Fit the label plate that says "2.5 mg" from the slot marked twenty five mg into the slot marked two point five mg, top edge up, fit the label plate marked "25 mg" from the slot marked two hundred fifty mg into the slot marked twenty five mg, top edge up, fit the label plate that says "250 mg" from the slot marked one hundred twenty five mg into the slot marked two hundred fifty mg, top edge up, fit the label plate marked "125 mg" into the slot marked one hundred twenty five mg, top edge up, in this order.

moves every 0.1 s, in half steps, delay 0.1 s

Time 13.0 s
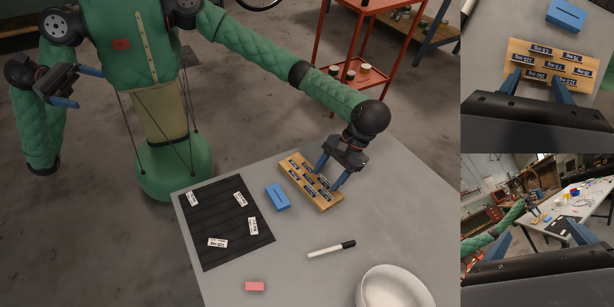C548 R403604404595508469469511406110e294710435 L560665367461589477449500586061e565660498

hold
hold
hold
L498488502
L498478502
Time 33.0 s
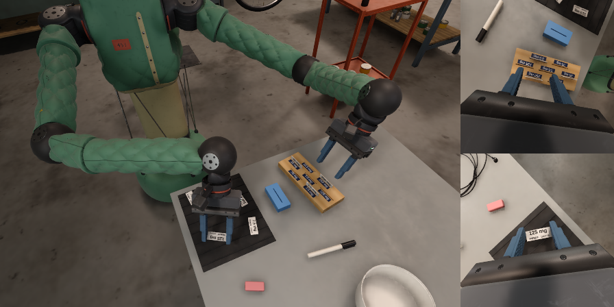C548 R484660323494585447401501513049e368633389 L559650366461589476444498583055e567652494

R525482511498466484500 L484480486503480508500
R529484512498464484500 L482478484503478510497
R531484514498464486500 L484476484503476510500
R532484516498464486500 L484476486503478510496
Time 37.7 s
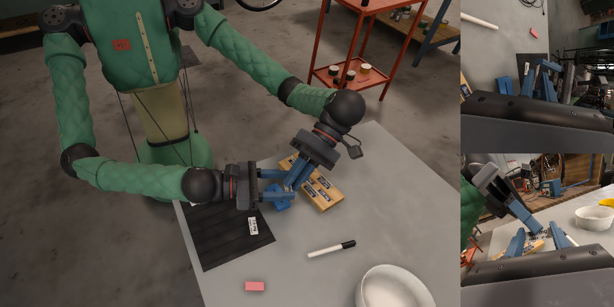C548 R531636345600505500500500400049e367667400 L529637344443561445427432501015e553668482

hold
hold
hold
hold
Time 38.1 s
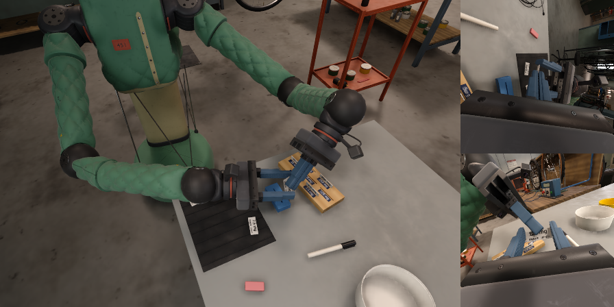C548 R530636345600505500500500400049e367667400 L529637344443561445426432501000e553668482

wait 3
L496494502
hold
hold
R500496502500500500521
hold
hold
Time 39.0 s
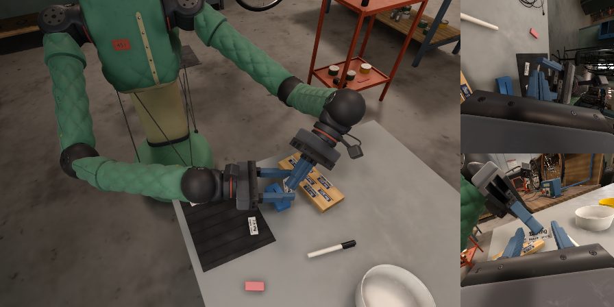C548 R531636345600506500500500400070e367667400 L529636344443561445426432501000e553668482

hold
hold
hold
R488488503 L510500501
R477480503 L524506503500500498500
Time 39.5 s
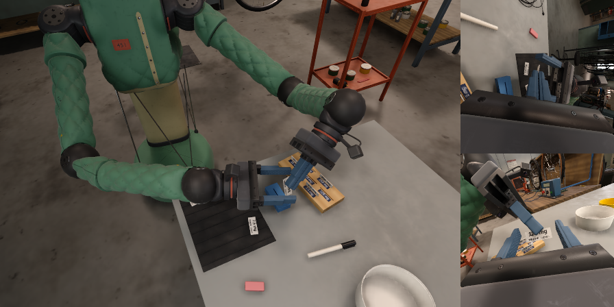C548 R530635345600505500500500400070e366667399 L530637344442561445427432501000e553668482

R459470503 L534510506501496492500
R441468503 L537512510504490486500
R421474501 L537512514507484479500
R413484502 L534514516507480473500
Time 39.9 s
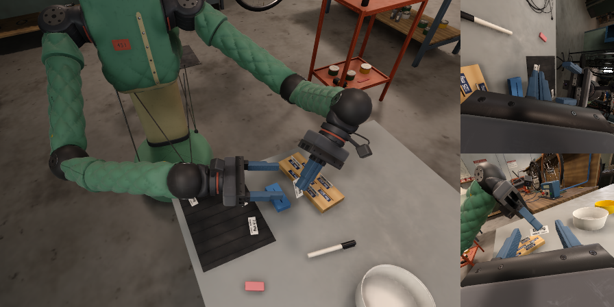C548 R521631345600505500500500400070e359666397 L537640345449566444422437497000e555666485

R417492502 L534514518510480471500
R431494502 L534514518510480471500
R451494502 L536514518508480471500
R468494502 L536516518508480471500
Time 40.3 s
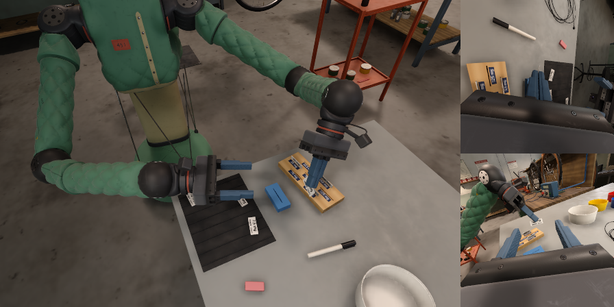C548 R505630345600505500500500400070e344668396 L544643349473578443413456481000e561662490

R484496502 L534514520510480471500
R492496501 L534512520510478471500
L534512520508478471500
L534512520508480471500e502496502
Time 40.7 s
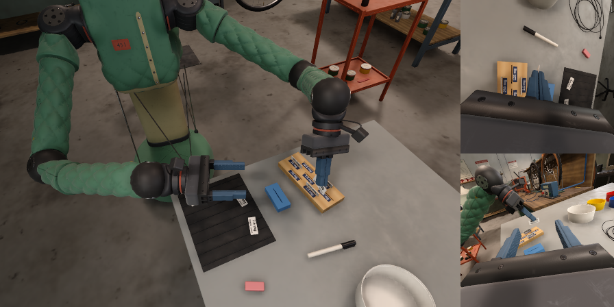C548 R503629345600505500500500400070e340669396 L552647352499584446409476465000e565657494

L534512520508480471500
L530514520507480473500
R496498502 L522528515504484480500
R496496502 L513542512503490488500
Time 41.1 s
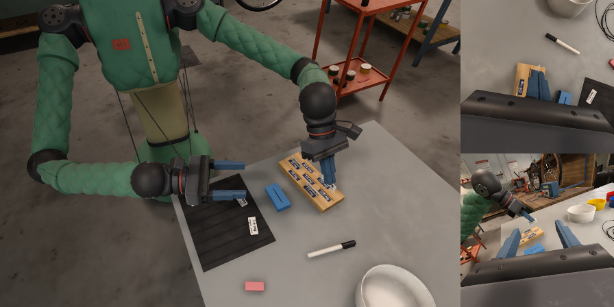C548 R503629345600505500500500400070e340669396 L559651356523584451413496451000e566655496

L505542507
L502528504
R498496502 L498512502500500498500
hold
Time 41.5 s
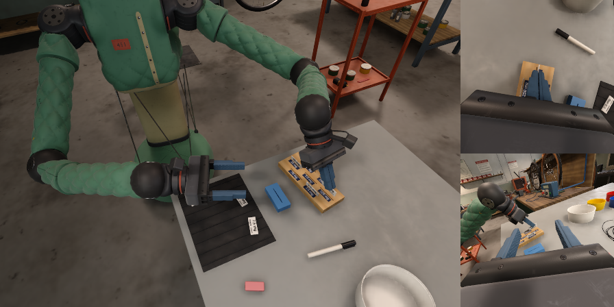C548 R503629345600505500500500400070e340669396 L561659357527584453414499449000e567658499

hold
L498496502
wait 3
L498498502
hold
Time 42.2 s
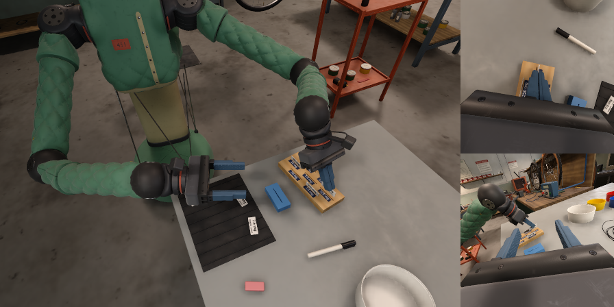C548 R503629345600505500500500400070e340669396 L561659357528584453414500449000e567658499

hold
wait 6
L500496500
L500500500
L498504502
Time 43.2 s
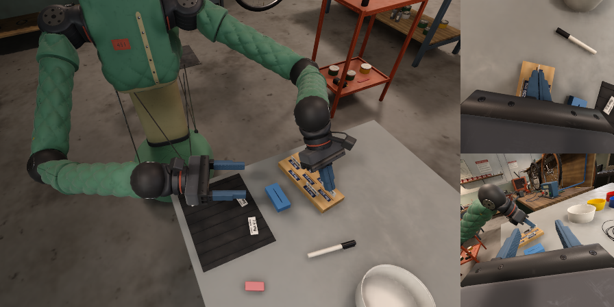C548 R503629345600505500500500400070e340669396 L561660357528584453414500449000e567658499

L498508502
L500506502
L500504502
L498504502
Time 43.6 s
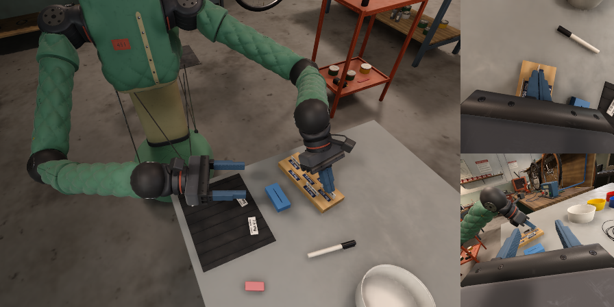C548 R503629345600505500500500400070e340669396 L561662357528584453414500449000e567659500

L498504502
L498504502
L498504502
L498506502
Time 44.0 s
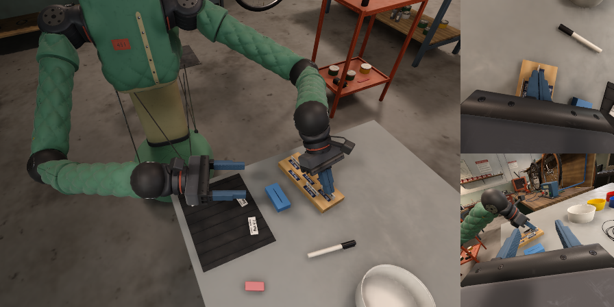C548 R503629345600505500500500400070e340669396 L561663357528584453414500449000e567659500

L498508502
L498504502
hold
hold
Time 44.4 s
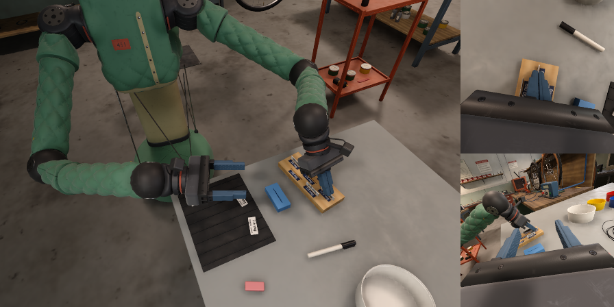C548 R503629345600505500500500400070e340669396 L561665357528584453414500449000e566660500

L498496502500500500516
hold
hold
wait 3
L498484502
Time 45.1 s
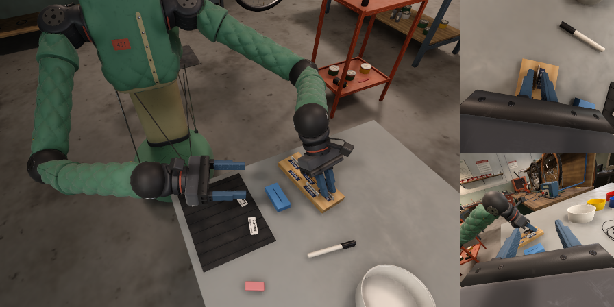C548 R503629345600505500500500400070e340669396 L561665357528584453414500449016e566660500

L498470502
L495448505
L490432513
L483420526
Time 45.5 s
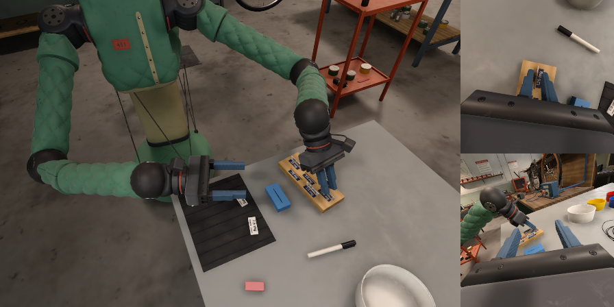C548 R503629345600505500500500400070e340669396 L561660357528584453414500449016e567658499

L475420539
L475422541
L478436536
L483454524
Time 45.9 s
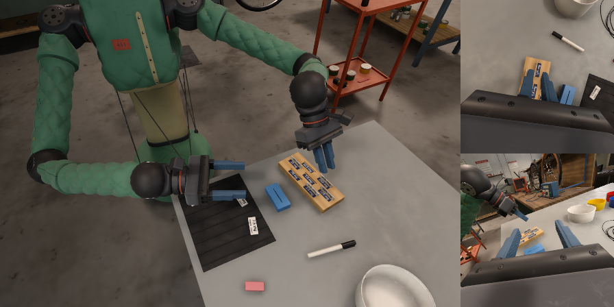C548 R503629345600505500500500400070e340669396 L557644364528584453414500449016e569652500

L488470517
L493484509
hold
hold
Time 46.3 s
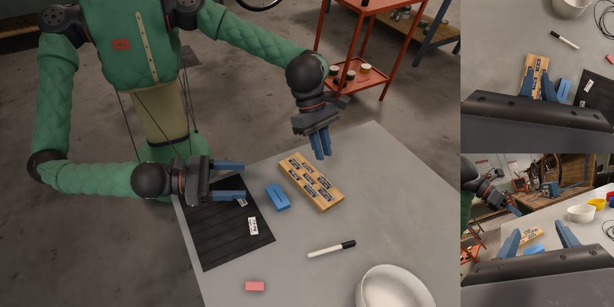C548 R503629345600505500500500400070e340669396 L555638368528584453414500449016e570650501

hold
hold
hold
hold
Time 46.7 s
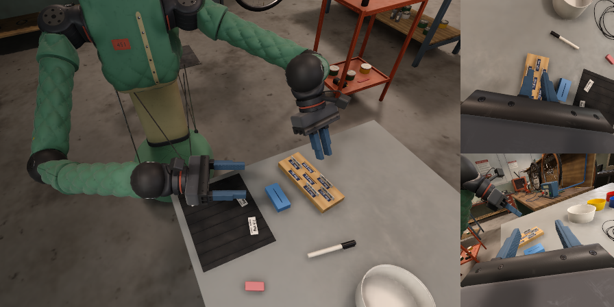C548 R503629345600505500500500400070e340669396 L555638368528584453414500449016e570650501

hold
hold
hold
hold
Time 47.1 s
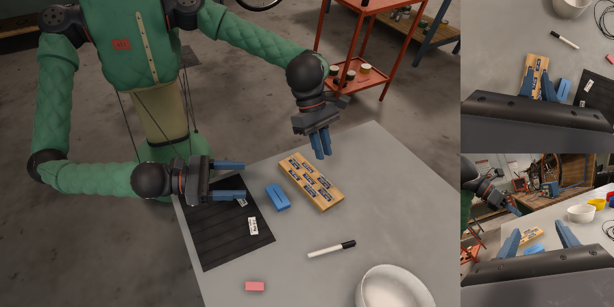C548 R503629345600505500500500400070e340669396 L555638368528584453414500449016e570650501

done
